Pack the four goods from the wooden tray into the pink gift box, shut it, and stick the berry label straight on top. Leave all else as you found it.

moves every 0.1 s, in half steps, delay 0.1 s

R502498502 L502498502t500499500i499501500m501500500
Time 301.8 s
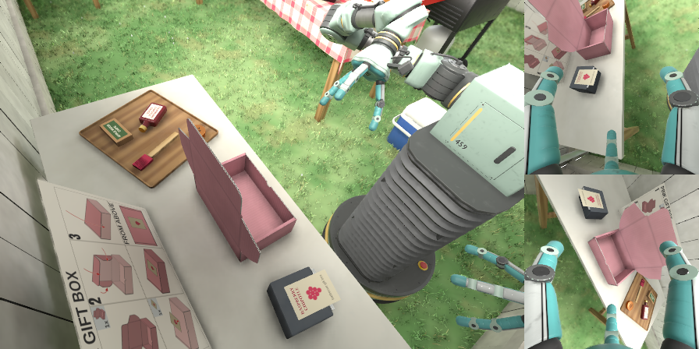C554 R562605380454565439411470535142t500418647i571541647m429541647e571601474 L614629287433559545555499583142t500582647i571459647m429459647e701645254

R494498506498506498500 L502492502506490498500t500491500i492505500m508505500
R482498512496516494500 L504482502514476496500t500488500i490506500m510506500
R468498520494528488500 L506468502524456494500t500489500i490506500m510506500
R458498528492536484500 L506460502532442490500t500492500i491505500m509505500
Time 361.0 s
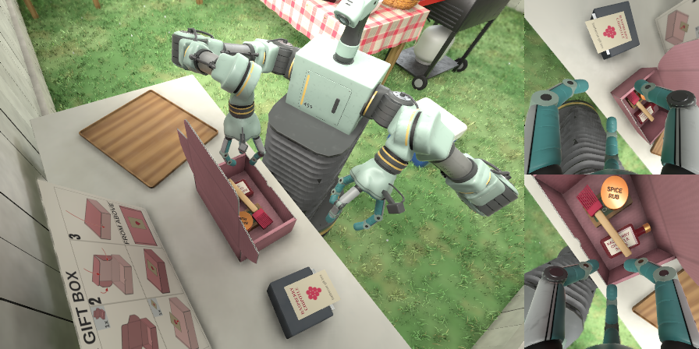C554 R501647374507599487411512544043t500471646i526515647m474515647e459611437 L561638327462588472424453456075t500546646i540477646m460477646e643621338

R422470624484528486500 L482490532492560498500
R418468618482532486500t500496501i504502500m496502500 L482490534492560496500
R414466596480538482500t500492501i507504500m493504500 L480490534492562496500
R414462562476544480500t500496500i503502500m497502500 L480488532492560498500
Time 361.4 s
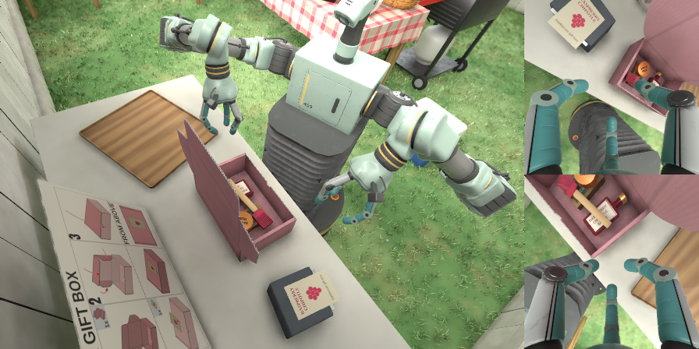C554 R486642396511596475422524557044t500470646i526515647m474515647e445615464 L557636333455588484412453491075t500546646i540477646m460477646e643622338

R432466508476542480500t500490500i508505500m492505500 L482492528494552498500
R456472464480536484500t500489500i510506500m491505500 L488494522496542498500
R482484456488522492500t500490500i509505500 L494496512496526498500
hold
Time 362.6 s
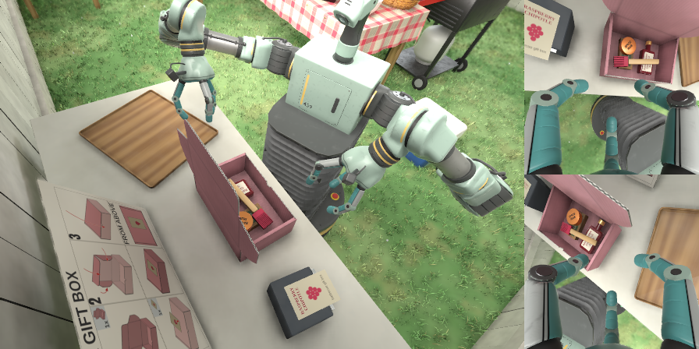C554 R472635397513588455446545572075t500454647i539523647m461523647e442621478 L553635339453588498415456528075t500546646i540477646m460477646e640621337

R508496496 B505542459
L510502492502500502500 B506553449
B507559442
B507562438
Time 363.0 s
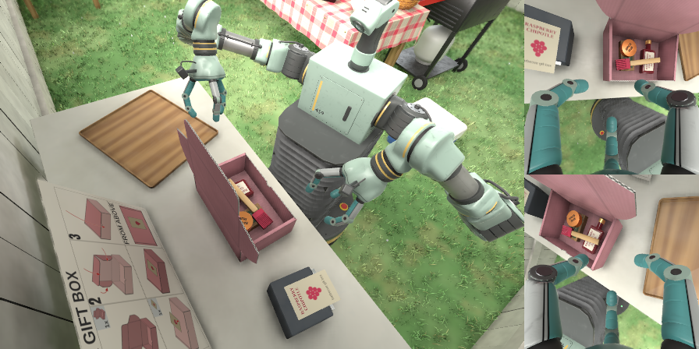C554 R479635399507588454455544578075t500454647i539523647m461523647e456621482 L552635331453588504419455539075t500546646i540477646m460477646e638621321

B507560440
B507555446
B506545455
B503533467
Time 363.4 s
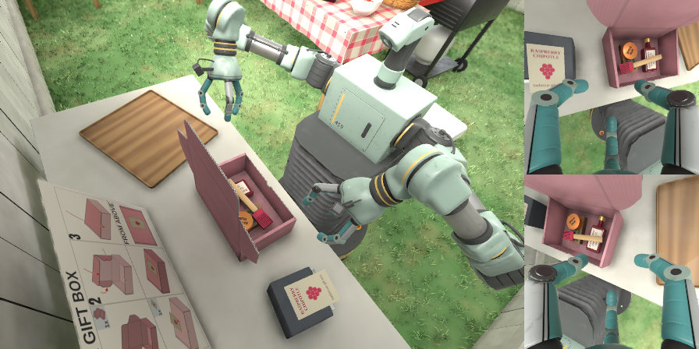C554 R488635400499588453469544584075t500454647i539523647m461523647e480621487 L548635321454588512427455551075t500546646i540477646m460477646e631621297

B501519481
hold
hold
L500496504
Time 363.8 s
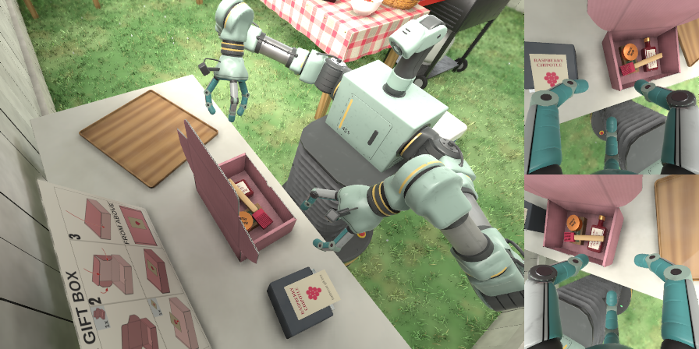C554 R490635401497588453473544586075t500454647i539523647m461523647e489621488 L547635319455588514429455555075t500546646i540477646m460477646e627621288

hold
R504496496500500500500
hold
hold
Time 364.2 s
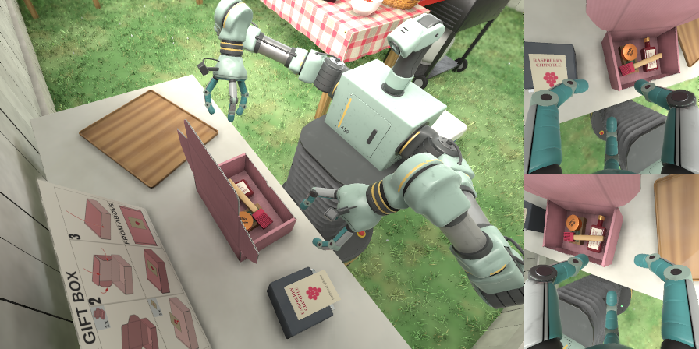C554 R490635401497588453473544585075t500454647i539523647m461523647e488621487 L547635319455588514429455555075t500546646i540477646m460477646e627621288

hold
R484506488 L480506490
R464514472502502498500 L458514474502502498500
R442524454502502496500 L430524458502502496500
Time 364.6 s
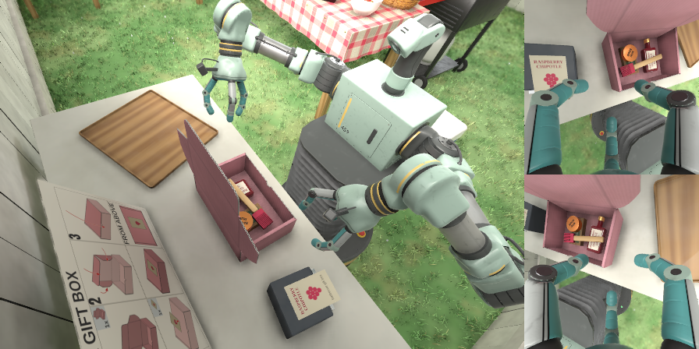C554 R488636400497588453473545585075t500454647i539523647m461523647e488621487 L545635318455588514429455555075t500546646i540477646m460477646e627621288

R428528444502502496500 L416530448502504496500
R422530442502494500500 L410532446498510498500
R422526442502486508500 L412528446494518502500
R432522446500474514500 L420522454486528506500
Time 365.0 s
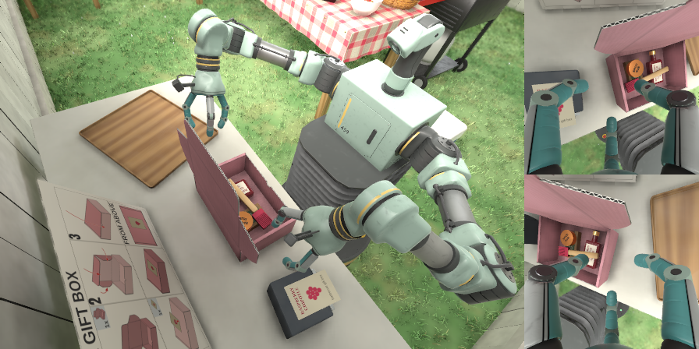C554 R475641389500589455473543586075t500454647i539523647m461523647e486622478 L529641309458589517431457558075t500546646i540477646m460477646e617622290

R446516448500468518500 L430516468484532508500
R476510448498476514500 L442510496486524506500
R504504446 L454502524
R522500452 L466498538
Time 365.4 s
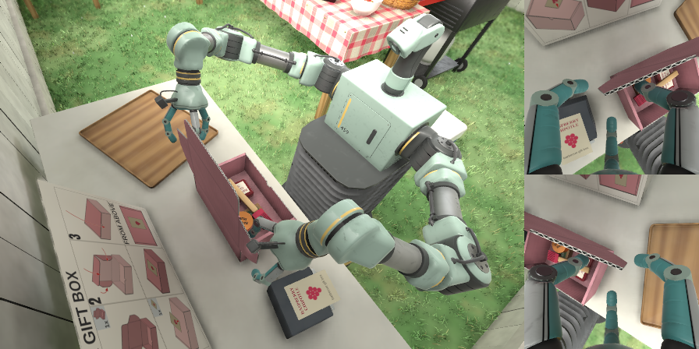C554 R466645379500589455455540580075t500454647i539523647m461523647e485622468 L516645304458589517443460572075t500546646i540477646m460477646e606622294

R524496464500502500500 L476496536500496500500
R520492478500514494500 L488494526506486498500
R516490488500526488500 L496492520512474496500
R514490494500534482500 L502490514516466496500
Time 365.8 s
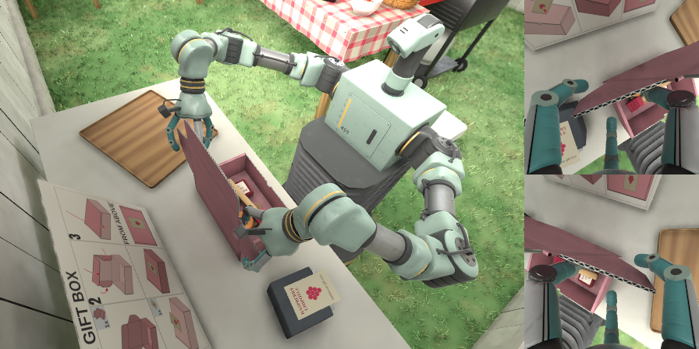C554 R470645373499589455460541582075t500454647i539523647m461523647e485622462 L512644310458589516439459568075t500546646i540477646m460477646e601621296

R514490498500536482500 L502490512518464494500
R514490498500536482500 L504490512518464494500
R514490498498536482500 L504490514518464494500
R516490500498536482500 L506490516516464494500
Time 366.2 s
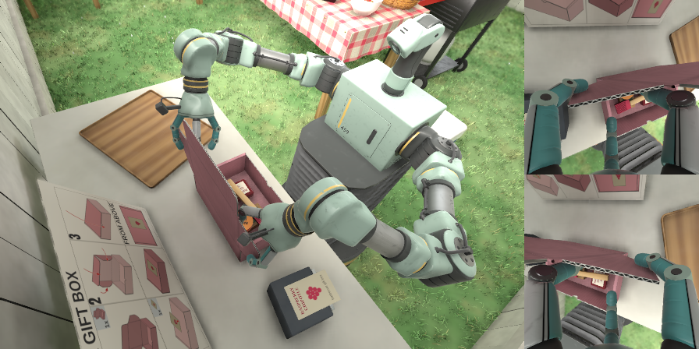C554 R472643372499589455484544588075t500454647i541523647m461523647e485621461 L512643312458589516424455548076t500545646i541477646m460477646e600621297

R518490500500538482500 L506490516518464494500t500501500i498500500
R520488500500538482500i497501500 L506490518518464492500e490510504
R520488498500538480500t500498500 L506490518518462492500t500502500i496500500
R520490496500536480500i495502500 L504490520516462494500i495499500
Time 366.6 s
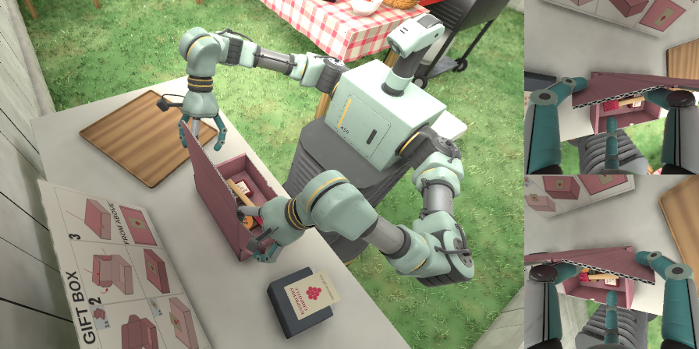C554 R475642372499589455511545589076t500456647i543522647m461523647e485622460 L513642315458589517414455524077t500544646i543478647m460477646e600622297

R520490494500536482500t500497500i494502499 L502490522516462494500t500503501i494499500
R522490492500536482500i493502499 L500490524518464494500i493499500
R524492488500536482500t500496500i493502499 L500490526518466494500t500504501i493499500
R530492486500528486500i493502499 L500492532514474496500
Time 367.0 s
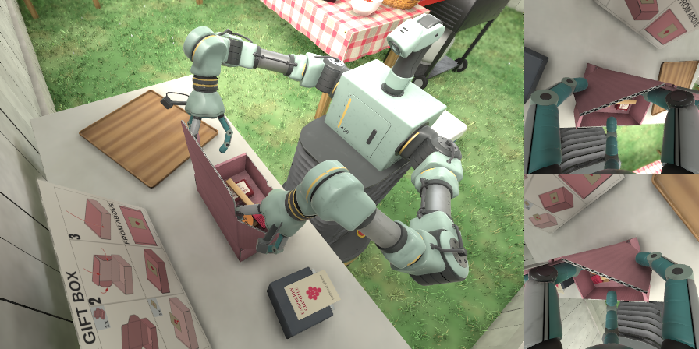C554 R478641370499589455536542583075t500456646i542523647m461523647e485622459 L513640318458589516410457499076t500545647i542478647m460477646e598622297

R536494482500516492500t500495500i493502499e500512474 L498494538508484496500i494499499
R540496480e502506470 L496496544t500503500
R540498474500502498500i493500499e502508468 L492498546i494500499
R534496470 L486498544t500499499
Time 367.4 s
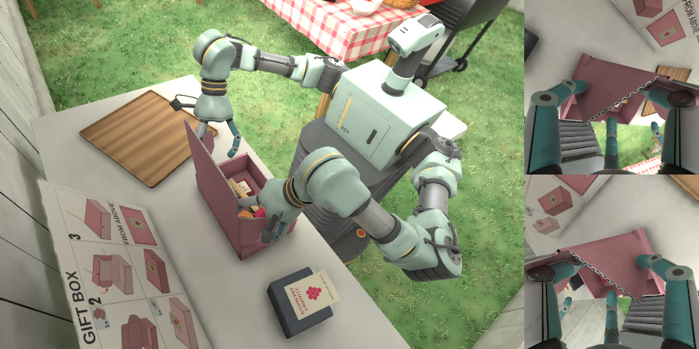C554 R484640367499589455546540579077t500452646i540525646m461523647e485623455 L512640325458589516409460488078t500548647i540475647m460477646e596622299

R530496466i496498500m502499500 L482496540i495502500
R520496476t500505500i495494500m506496499 L486498528t500498500i495503500
Rt500509499i491492499m511494498 Lt500499500i495504500
Rt500509499i490492499
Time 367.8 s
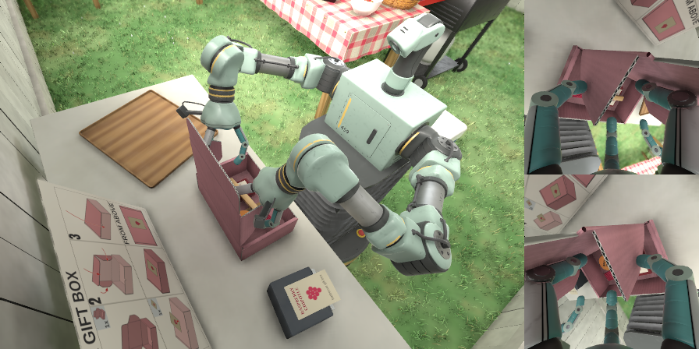C554 R488640362499589455546540579074t500454646i540524646m464521647e486622450 L509640331458589517409460488077t500547647i539475647m460477646e591622301

Rt500499500i501499500m494503500 Li496504500
Rt500495501
Ri505502500
R502498502 L502496500i496503499
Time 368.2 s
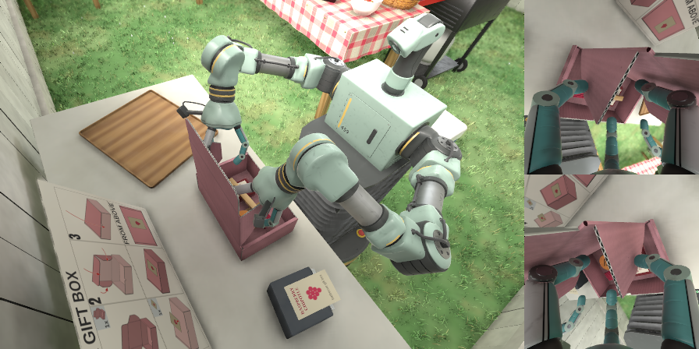C554 R488640362499589455546540579073t500455646i539523646m463521646e486622449 L509640331458589517409460488076t500546646i539477647m460477646e591622301

R496494512 L508492492
R488486522 L514486482i497503499
R480470534 L522474472
R480454538i499498500 L526462470
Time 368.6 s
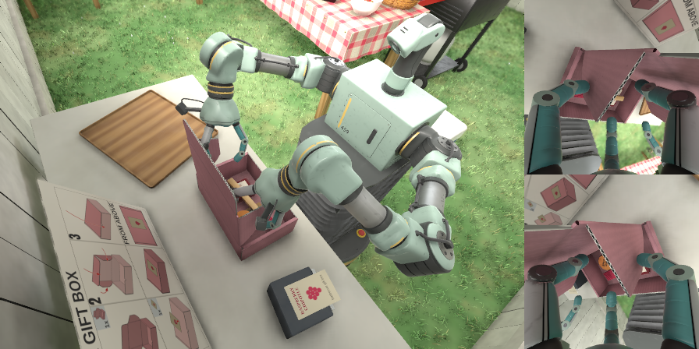C554 R487639364499589455546540579078t500454647i542525646m460523646e486621451 L510639329458589517409460488075t500546646i538478646m460477646e592621301

R486436538i498498500 L526446472i499502500
R494420534 L526432478i499501500
R506400526i497498500 L528416490
R518388518498498502500t500504500i496498500m504498500 L534408496i500499500
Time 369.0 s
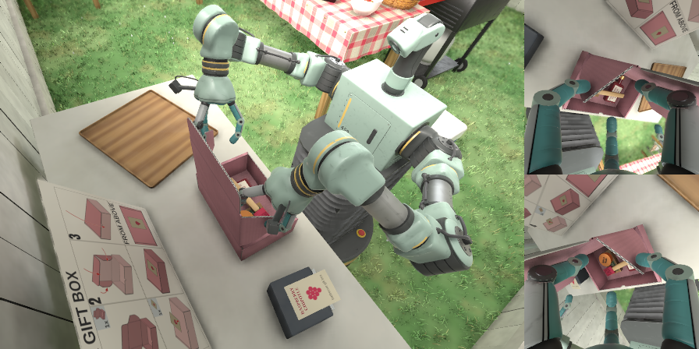C554 R484627371499589455546540579077t500454647i541523647m460523646e487615455 L515629324458589517409460488074t500546646i538479646m460477646e596615300

R522388492494488508500t500505500i495498500 L550420486498504502500
R520398468488478514500t500509500i492496500m508496500 L564444466496512504500i502498500e546476488
R512410438482468520500t500512500i489494500m510494500 L574482440494518506500e562504470
R508420422480464524500t500512500i490494500m510494500 L574510426492522506500e570526462
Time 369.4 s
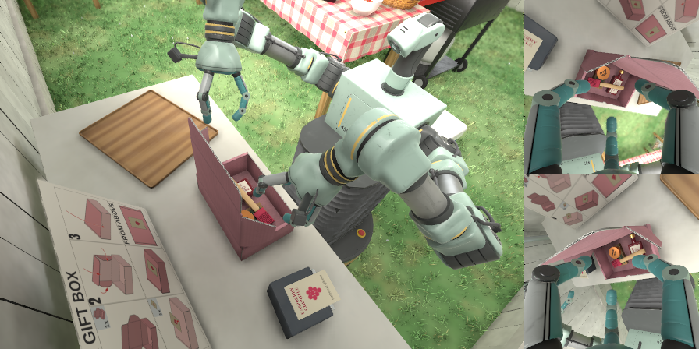C554 R487607368499587450537546581064t500461647i535520647m465520646e493601453 L524616320457589517410458493075t500546646i538478646m460477646e602606300

R496436410480466522500t500507500i490494500m510494500 L574530420492522504500
R488454408482470520500t500507498i492495498m508495498 L572532424492524504500
R478478414486478514500t500503500i498499500m502499500 L564528434492520504500
R476496430490484512500t500506498i494497498m506497498 L550522448494516504500
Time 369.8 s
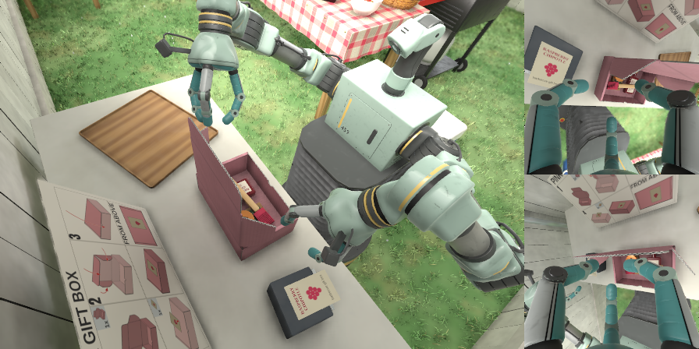C554 R486596351500581441513559580039t500472646i524513646m476513646e499595440 L537621306457588519411455508076t500546646i539477646m460477646e616611293

R482502458t500512496i485492494m515492494 L530512472
R490502484t500502499i496498499m503498499 L512504490498504500500
Rt500507498i491495497m508495497
Rt500493503i509505504m491505504
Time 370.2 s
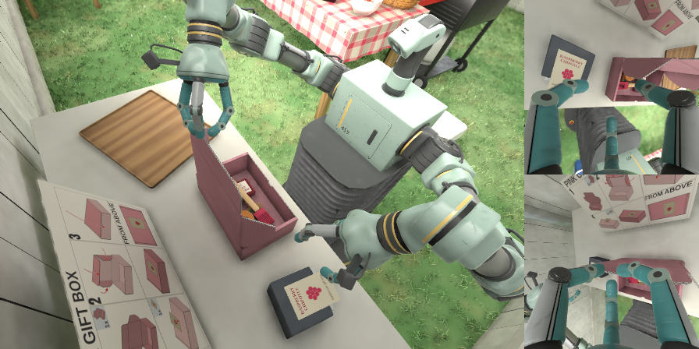C554 R483597343500579438506561579022t500479644i515509643m484509643e503594431 L542624300457588520412454514076t500546646i539477646m460477646e624614291

R502498504498500500500 L500496504500500500500
hold
R502498504
hold
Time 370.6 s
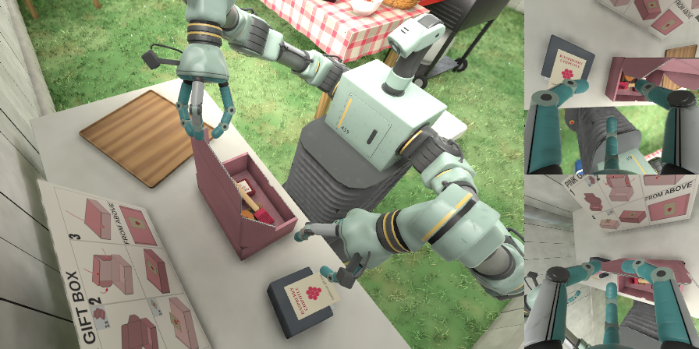C554 R483597343500578438506562578036t500474646i523513646m477513646e502595432 L542624300457588519412454514076t500546646i539477646m460477646e624614291

hold
hold
R502496504
R502496508 L500496504
hold
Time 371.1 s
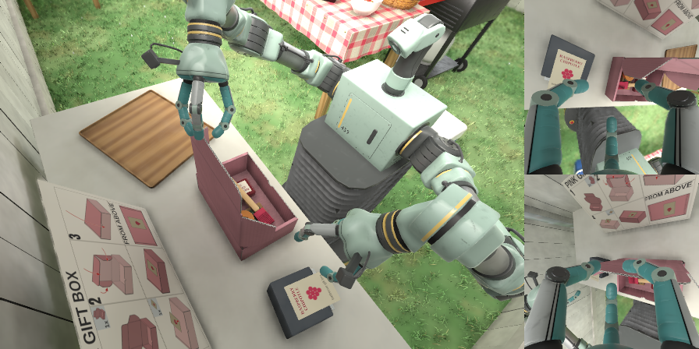C554 R483597344500578438506562578038t500473646i523513646m477513646e502595432 L542624300457588520412454514076t500546646i539477646m460477646e624614291

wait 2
L500498504
hold
R502502502
R508514502
R514530500
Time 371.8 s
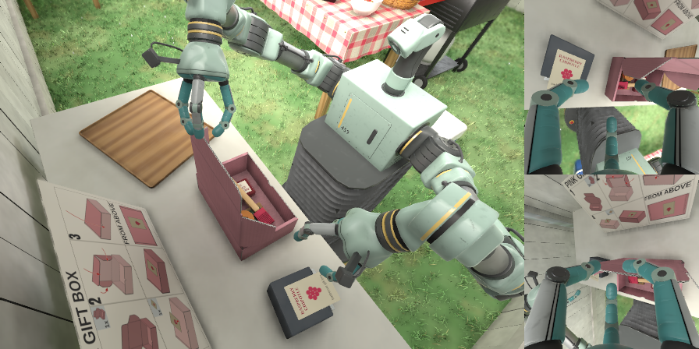C554 R483597344500578438506562578038t500473646i523513646m477513646e502595432 L542624300457588520412454514076t500546646i539477646m460477646e623614291

R518544494
R516548488
R510540486
R504528486
